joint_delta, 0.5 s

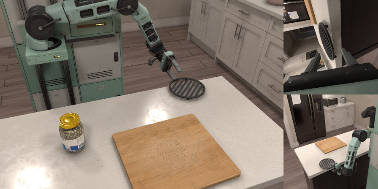R joints -89 76 13 78 86 -77 60, 356 488 30, 91 19 -37, -36 -8 -93, 68. Torso joints 826. Camera 1368 -57 720, -77 27 -59, 33 95 0

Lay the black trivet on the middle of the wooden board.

R471554450449472438522500
